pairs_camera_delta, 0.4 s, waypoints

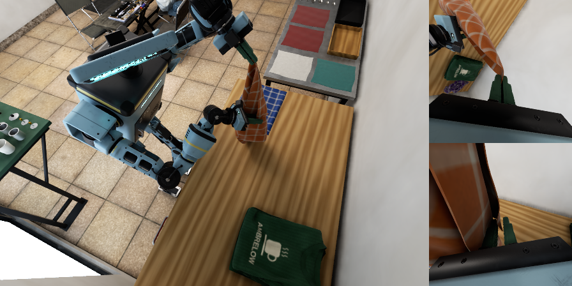R 191 -100 927, 94 6 34, 19 74 -64, 13. L 118 -259 667, 68 58 45, 72 -42 -54, 2. Base. Camera 1852, -5 -51 -86

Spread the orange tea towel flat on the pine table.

R: position x=+0 y=-4 z=+2 grip=-6 | L: position x=+0 y=+0 z=+0 rotation rx=-0.1 ry=+0.0 rz=+0.0 grip=-1 | base forward=+0 left=+0 turn_left=+0.0
